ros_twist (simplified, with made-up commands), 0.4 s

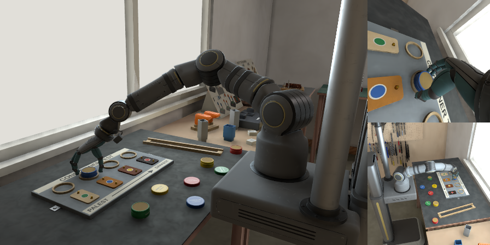R 613 145 34, 0 0 -100, 75 66 0, 58, tips 12 4 105, 18 75 105, 3 75 105. Base. Camera -66 758 453, 46 -84 -28, -87 -49 2

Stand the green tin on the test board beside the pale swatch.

twist: {linear: {x: -0.022, y: 0.006, z: 0.041}, angular: {x: 0.00, y: 0.00, z: 0.04}}
gripper: {position: 0.059}
thumb: {thumb_x: 0.002, thumb_y: -0.001, thumb_z: 0.000}
index: {index_x: 0.000, index_y: 0.000, index_z: 0.000}
middle: {middle_x: 0.000, middle_y: 0.000, middle_z: 0.000}
cmd_vel: {linear: {x: 0.000, y: 0.000}, angular: {z: 0.000}}
